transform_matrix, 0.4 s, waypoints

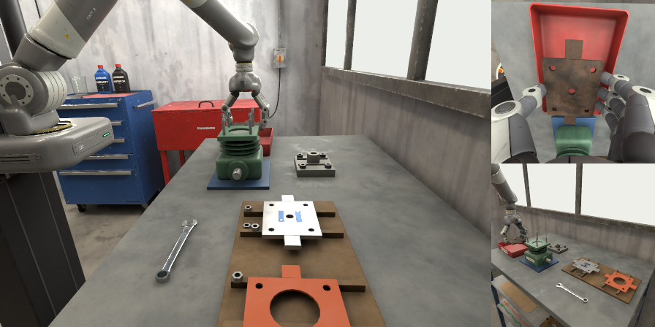R 573 302 95, -1 -1 -100, 100 -10 -1, 94, tips 0 -62 176, 30 55 178, 0 55 178, -30 55 178. Camera 608 -696 308, -4 94 -35, 100 3 -5
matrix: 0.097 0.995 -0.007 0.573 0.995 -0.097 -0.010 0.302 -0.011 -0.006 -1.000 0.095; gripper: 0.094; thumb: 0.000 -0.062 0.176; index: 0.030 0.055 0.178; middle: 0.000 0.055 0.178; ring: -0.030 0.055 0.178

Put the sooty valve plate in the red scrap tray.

matrix: 0.097 0.995 0.000 0.574 0.995 -0.097 0.000 0.320 0.000 0.000 -1.000 0.074; gripper: 0.079; thumb: 0.000 -0.034 0.174; index: 0.030 0.038 0.177; middle: 0.000 0.039 0.177; ring: -0.030 0.039 0.177
